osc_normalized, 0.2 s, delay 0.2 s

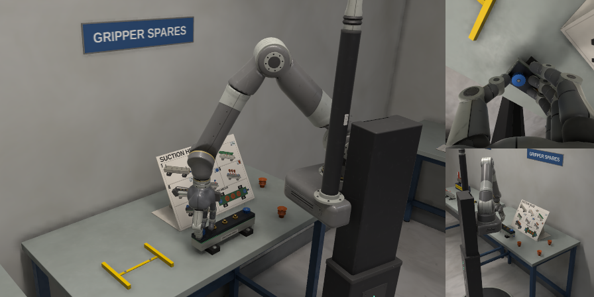R 279 414 941, 3 -2 -100, 78 -63 3, 36, tips 0 -31 176, 30 27 178, 0 28 178, -30 28 178. Base. Camera -958 1033 1799, 81 -46 -37, -48 -88 3

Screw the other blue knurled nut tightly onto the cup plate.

[0.000, 0.000, 0.000, 0.000, 0.000, 0.000, 0.54, 0.000, 0.000, 0.000, 0.000, 0.000, 0.000, 0.000, 0.000, 0.000, 0.000, 0.000, 0.000, 0.000, 0.000, 0.000]
